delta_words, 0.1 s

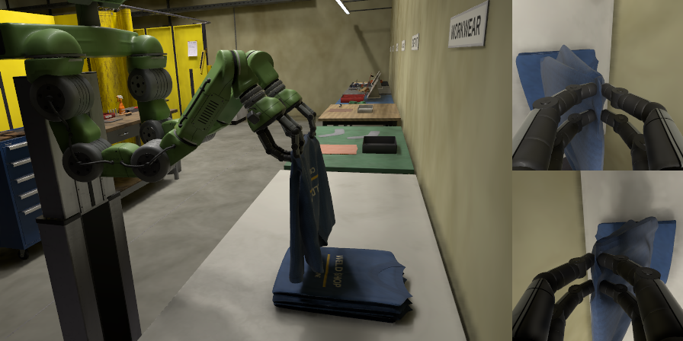R 79 222 902, 55 82 -17, -78 58 24, 0, tips 18 -9 148, 18 8 147, -18 8 146, -18 -9 147. L 142 222 1107, 56 81 -17, 78 -58 -24, 1, tips 18 10 146, 18 -8 146, -18 -8 146, -18 10 147. Base. Camera 1448, -1 28 96, 100 5 0

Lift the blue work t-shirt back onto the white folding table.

R up 1 away 1 tipaway 0 close 1t500529483i500463475m500467478r500535476 L up 1 away 1 tipaway 0 close 1t500477487i500533479m500534478r500465478 B498516500
